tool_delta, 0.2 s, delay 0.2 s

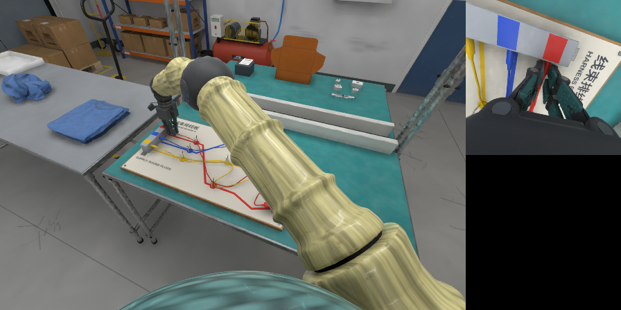R -298 624 787, -2 100 1, 39 0 92, 10. Camera 661, 0 71 70, 100 0 0

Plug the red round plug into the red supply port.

R499501499500500500513
